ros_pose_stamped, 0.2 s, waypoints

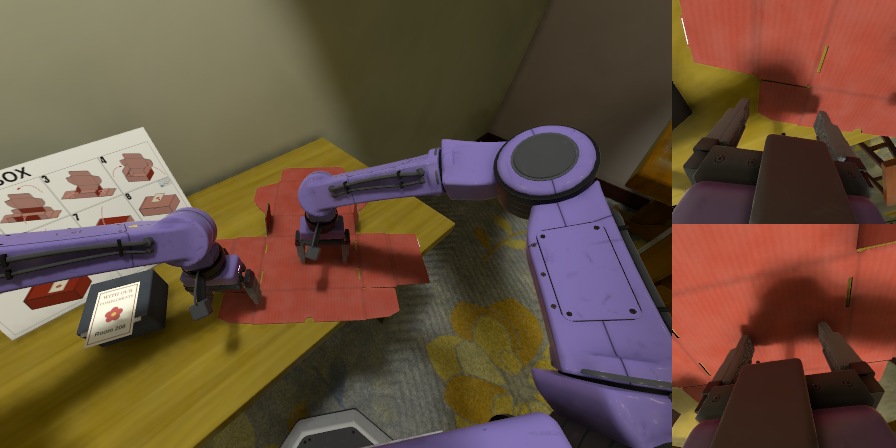R 509 -43 20, 0 0 -100, -13 -99 0, 94. L 417 164 46, 0 -5 -100, -12 -99 5, 94. Base. Camera 128 -13 569, 66 -11 -75, -16 -99 0
right_pose: {position: {x: 0.5090, y: -0.0433, z: 0.0204}, orientation: {x: 0.998, y: -0.064, z: -0.001, w: 0.000}}
right_gripper: {position: 0.0940}
left_pose: {position: {x: 0.4165, y: 0.1638, z: 0.0457}, orientation: {x: 0.998, y: -0.062, z: 0.002, w: 0.025}}
left_gripper: {position: 0.0940}
base: {forward: 0.0000, left: 0.0000, turn_left: 0.000}

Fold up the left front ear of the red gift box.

right_pose: {position: {x: 0.5086, y: -0.0432, z: 0.0143}, orientation: {x: 0.998, y: -0.064, z: -0.001, w: 0.000}}
left_pose: {position: {x: 0.4167, y: 0.1639, z: 0.0271}, orientation: {x: 0.998, y: -0.062, z: 0.002, w: 0.025}}
left_gripper: {position: 0.0937}
